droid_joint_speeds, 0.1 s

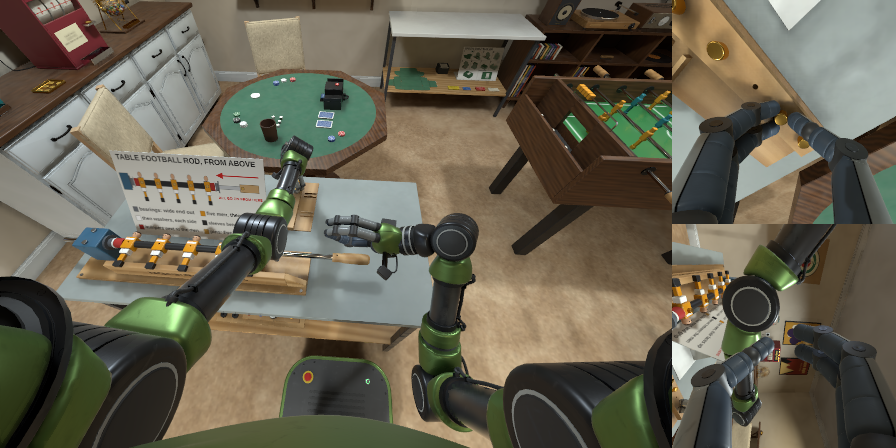R joints -5 0 144 56 -108 -50, 381 29 1118, 7 99 9, -19 -7 98, 19, tips 0 -19 145, 12 18 146, -12 18 147. L joints -5 49 43 -32 -67 -124, 781 213 819, 0 0 -100, 71 70 0, 7, tips 0 12 145, 12 -13 146, -12 -11 147. Torso joints 548. Base. Camera 106 5 1543, 57 4 -82, 6 -100 0

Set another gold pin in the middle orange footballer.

[0.00, 0.00, 0.00, 0.00, 0.00, 0.00, 0.84, 0.000, 0.000, 0.000, 0.000, 0.000, 0.000, 0.000, 0.000, 0.000, 0.00, 0.00, -0.01, 0.00, 0.00, 0.00, 1.00, 0.000, 0.011, 0.006, 0.000, 0.016, 0.000, 0.000, 0.000, 0.000, 0.000, 0.000, 0.000, 0.00]
